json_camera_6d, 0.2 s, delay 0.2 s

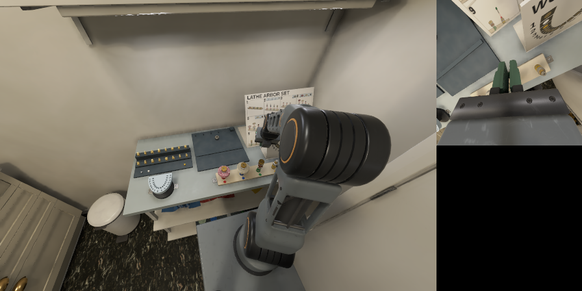R 218 -17 706, 7 32 94, 98 13 -12, 7. Base. Camera 664, 0 -67 -75
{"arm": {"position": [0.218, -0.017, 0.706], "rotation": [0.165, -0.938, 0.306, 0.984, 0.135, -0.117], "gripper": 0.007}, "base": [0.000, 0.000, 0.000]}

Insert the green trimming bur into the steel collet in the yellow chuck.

{"arm": {"position": [0.286, 0.024, 0.678], "rotation": [0.145, -0.938, 0.315, 0.987, 0.115, -0.113], "gripper": 0.000}, "base": [0.000, 0.000, 0.000]}
